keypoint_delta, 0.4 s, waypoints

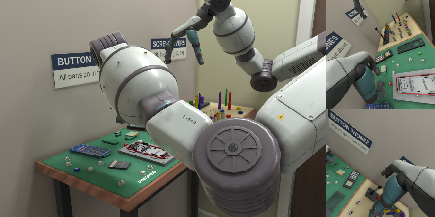R 79 88 1081, 0 100 0, -87 0 49, 119, tips 21 -14 152, 30 130 154, 6 130 155. L -123 255 825, -12 99 3, -14 2 -99, 11, tips 24 -36 133, 26 -81 135, 9 -54 93. Camera 1146, 0 25 97, 100 1 0

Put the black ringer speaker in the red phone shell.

R500500500500500500500500499 L448555618486498525504498509t500500500i500500500m500500500
